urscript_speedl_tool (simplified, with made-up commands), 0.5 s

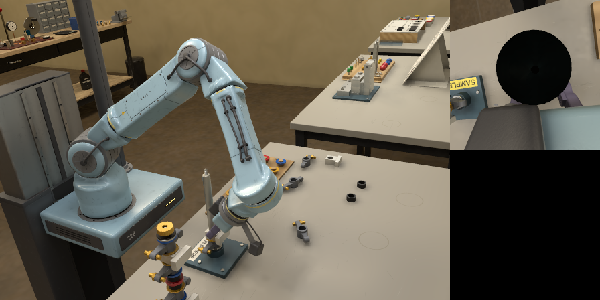R -79 580 781, -56 77 32, 50 0 87, 36. Base. Camera 666, -4 43 90, 100 9 0

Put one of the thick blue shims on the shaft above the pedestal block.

speedl(in_tool([-0.032, 0.087, -0.107, 0.15, 0.01, -0.17]), a=5)
rq_move(105)
set_base([0.000, 0.000, 0.000])
